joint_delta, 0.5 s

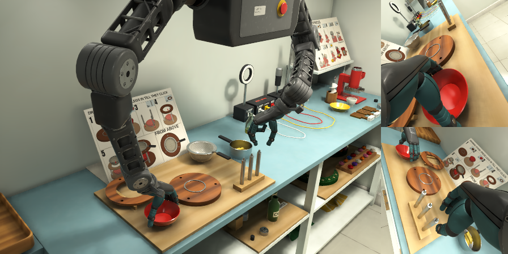R joints 8 52 -124 123 -58 -70 90, -35 -118 954, 0 1 -100, 77 64 0, 32, tips 15 23 125, 24 70 125, 7 70 125, -10 40 66. L joints -43 59 -38 94 -42 14 36, 21 304 819, 0 0 -100, -25 97 0, 96, tips 15 23 118, 21 -109 122, 4 -100 125, -13 -99 121. Torso joints 699. Base. Camera -708 892 1538, 66 -63 -41, -69 -73 2

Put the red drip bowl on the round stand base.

R500501500501500500500499t500500500i500499500m500500500r500500500 L498502501504500498500497t500478507i499512504m500505501r500500500 B500500500
